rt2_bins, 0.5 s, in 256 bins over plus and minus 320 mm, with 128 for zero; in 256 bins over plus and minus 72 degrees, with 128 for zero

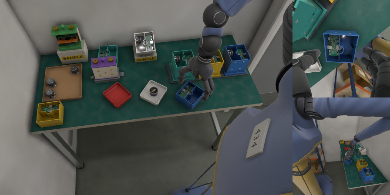R 253 -501 89, 7 14 -99, -89 45 0, 112, tips 0 -68 177, 15 66 178, -15 66 178. Base. Camera 286 126 980, 15 -50 -85, -96 -27 -1

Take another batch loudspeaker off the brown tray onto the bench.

0 136 129 133 128 129 119 115 128 134 128 128 123 128 128 123 128 128 128 128
